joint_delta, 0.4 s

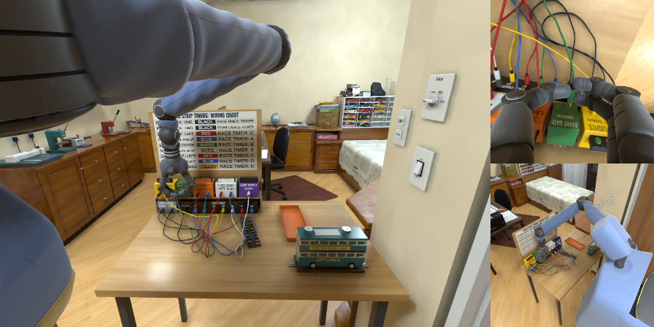R joints 99 34 -117 104 -66 -2 66, 761 -172 133, 7 0 -100, -5 100 0, 2, tips 0 -14 159, 15 10 160, -15 12 161. Torso joints 794. Base. Camera -121 -425 556, 95 -4 -31, -5 -100 -2

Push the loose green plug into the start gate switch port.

R485491500478501489525498t500513492i500492495m500488494 B500500500
